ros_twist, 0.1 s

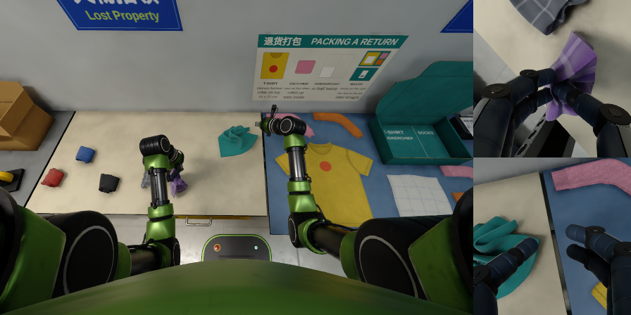R 654 -148 970, 61 -8 -79, -13 -99 0, 28, tips 0 -24 145, 12 22 146, -12 22 146. L 410 289 918, -24 30 -92, 56 -73 -39, 0, tips 0 9 145, 12 -4 146, -12 -4 147. Base. Head 0 62. Camera 98 0 1694, 47 0 -88, 0 -100 0

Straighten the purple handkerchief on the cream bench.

right_twist: {linear: {x: 0.000, y: 0.000, z: 0.000}, angular: {x: 0.00, y: 0.00, z: 0.00}}
right_gripper: {position: 0.028}
right_thumb: {thumb_x: 0.000, thumb_y: 0.000, thumb_z: 0.000}
right_index: {index_x: 0.000, index_y: 0.000, index_z: 0.000}
right_middle: {middle_x: 0.000, middle_y: 0.000, middle_z: 0.000}
left_twist: {linear: {x: 0.053, y: -0.034, z: -0.051}, angular: {x: 0.11, y: 0.06, z: 0.14}}
left_gripper: {position: 0.000}
left_thumb: {thumb_x: 0.000, thumb_y: 0.000, thumb_z: 0.000}
left_index: {index_x: 0.000, index_y: 0.000, index_z: 0.000}
left_middle: {middle_x: 0.000, middle_y: 0.000, middle_z: 0.000}
cmd_vel: {linear: {x: 0.000, y: 0.000}, angular: {z: 0.00}}
head: {pan: 0.00, tilt: 0.00}
